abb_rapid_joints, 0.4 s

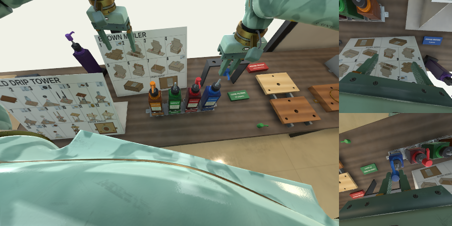R joints 106 30 -96 98 131 -105 83, 479 -117 255, 1 0 -100, -30 95 0, 21. L joints 107 53 -95 96 133 -113 87, 500 298 273, 0 0 -100, -12 99 0, 90. Torso joints 350. Base. Camera 122 14 565, 42 10 -90, 22 -97 0
T_ROB_R: MoveAbsJ [105.6,30.1,-96.3,98.3,130.7,-105.3,83.1], vmax, fine, tool0;
T_ROB_R: g_MoveTo 20.9;
T_ROB_L: MoveAbsJ [106.8,52.9,-95.3,96.0,133.4,-112.6,87.0], vmax, fine, tool0;
T_ROB_L: g_MoveTo 90.1;
Set_torso [350.2];
Set_base [0.0,0.0,0.0];

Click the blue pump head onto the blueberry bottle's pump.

T_ROB_R: MoveAbsJ [103.7,29.7,-96.7,99.1,128.0,-103.5,83.6], vmax, fine, tool0;
T_ROB_R: g_MoveTo 11.0;
Set_base [0.0,-0.2,0.0];
